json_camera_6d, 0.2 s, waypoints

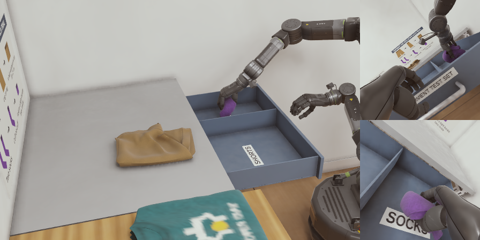R 222 -49 2083, -3 87 49, -100 0 -6, 4, tips 22 42 123, 30 62 126, 5 61 126, -13 56 122, -27 56 109. L 510 -28 1936, -59 73 35, 80 47 36, 34, tips 15 -22 124, 21 -71 125, 4 -72 125, -13 -72 121, -27 -74 109. Base. Camera 1746, -5 -86 -50
{"right": {"position": [0.222, -0.049, 2.083], "rotation": [0.048, 0.495, -0.867, -0.998, -0.004, -0.058], "gripper": 0.004, "thumb": [0.022, 0.042, 0.123], "index": [0.030, 0.062, 0.126], "middle": [0.005, 0.061, 0.126], "ring": [-0.013, 0.056, 0.122], "little": [-0.027, 0.056, 0.109]}, "left": {"position": [0.510, -0.028, 1.936], "rotation": [-0.101, -0.494, 0.863, 0.803, 0.472, 0.364], "gripper": 0.034, "thumb": [0.015, -0.022, 0.124], "index": [0.021, -0.071, 0.125], "middle": [0.004, -0.072, 0.125], "ring": [-0.013, -0.072, 0.121], "little": [-0.027, -0.074, 0.109]}, "base": [0.000, 0.000, 0.000]}

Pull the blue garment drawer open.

{"right": {"position": [0.222, -0.039, 2.088], "rotation": [0.049, 0.502, -0.863, -0.998, 0.003, -0.055], "gripper": 0.000, "thumb": [0.022, 0.080, 0.098], "index": [0.020, 0.038, 0.114], "middle": [0.005, 0.047, 0.119], "ring": [-0.013, 0.054, 0.121], "little": [-0.028, 0.057, 0.109]}, "left": {"position": [0.509, -0.043, 1.905], "rotation": [-0.066, -0.495, 0.866, 0.835, 0.447, 0.319], "gripper": 0.036, "thumb": [0.015, -0.021, 0.124], "index": [0.021, -0.073, 0.125], "middle": [0.004, -0.072, 0.125], "ring": [-0.013, -0.074, 0.121], "little": [-0.028, -0.076, 0.109]}, "base": [0.000, 0.000, 0.000]}
